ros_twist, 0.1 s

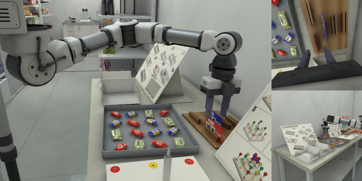R 749 -229 944, 0 0 -100, 97 -23 0, 44. Base. Camera 228 -662 1247, 44 83 -35, 89 -46 2

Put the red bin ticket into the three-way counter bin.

twist: {linear: {x: -0.001, y: -0.002, z: -0.046}, angular: {x: 0.00, y: -0.04, z: 0.00}}
gripper: {position: 0.044}
cmd_vel: {linear: {x: 0.000, y: 0.000}, angular: {z: 0.00}}
